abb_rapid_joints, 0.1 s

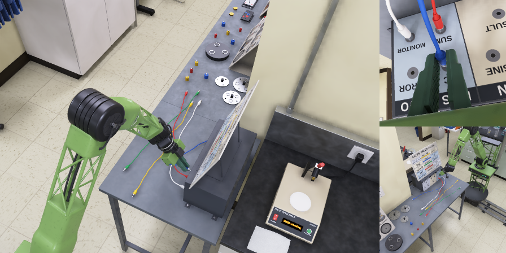R joints 10 31 119 -63 43 -47, 717 -261 112, -1 -62 -79, 100 -1 0, 11. Torso joints 575. Base. Camera -77 -550 1509, 57 21 -79, 41 -91 5
MoveAbsJ [9.6,30.8,118.6,-62.6,43.4,-46.6], vmax, fine, tool0;
g_MoveTo 11.3;
Set_torso [575.2];
Set_base [0.0,0.0,0.0];

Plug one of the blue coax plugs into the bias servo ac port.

MoveAbsJ [10.1,30.8,118.5,-62.8,43.2,-46.9], vmax, fine, tool0;
g_MoveTo 0.3;
